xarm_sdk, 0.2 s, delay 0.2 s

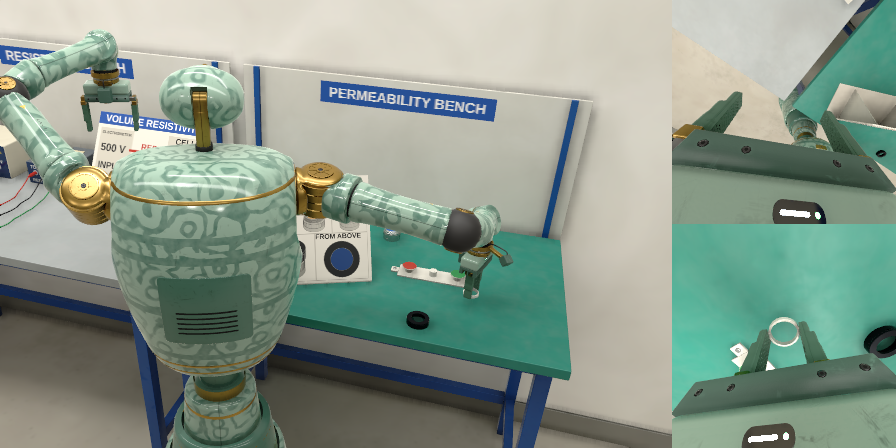R 144 -669 46, 0 0 -100, -75 66 0, 41. L 479 274 399, 0 0 -100, 0 -100 0, 110. Base. Camera -1149 -109 976, 87 -12 -48, -12 -99 3
right.set_servo_cartesian([144.4, -668.6, 46.5, 179.9, 0.0, -131.5])
right.set_gripper_position(315)
left.set_servo_cartesian([478.7, 274.4, 398.9, -180.0, -0.1, -0.1])
left.set_gripper_position(850)
base.move(0.0, 0.0, 0.0)

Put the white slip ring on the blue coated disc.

right.set_servo_cartesian([211.2, -644.3, 87.1, 179.7, 0.0, -131.5])
right.set_gripper_position(270)
left.set_servo_cartesian([478.7, 274.7, 398.9, -180.0, -0.1, -0.1])
base.move(0.0, 0.1, 0.0)
